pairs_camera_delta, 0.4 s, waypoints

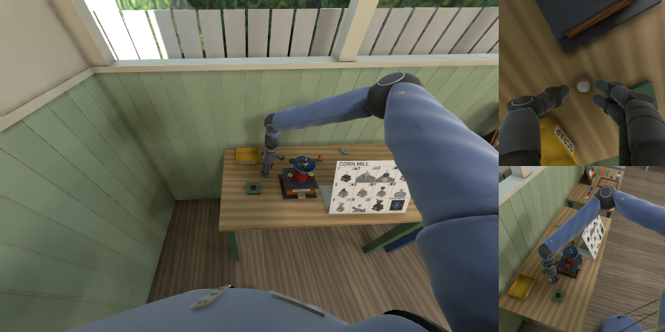R 118 30 1050, 0 67 74, -46 66 -60, 42, tips 0 -33 176, 15 31 178, -15 31 178. Base. Camera 1613, 0 -67 -74

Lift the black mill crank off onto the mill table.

position x=+26 y=-98 z=-125 rotation rx=-0.4 ry=-7.9 rz=-9.0 grip=-3 thumb thumb_x=+0 thumb_y=+1 thumb_z=+1 index index_x=+0 index_y=-1 index_z=+0 middle middle_x=+0 middle_y=-1 middle_z=+0 | base forward=+0 left=+0 turn_left=+0.0
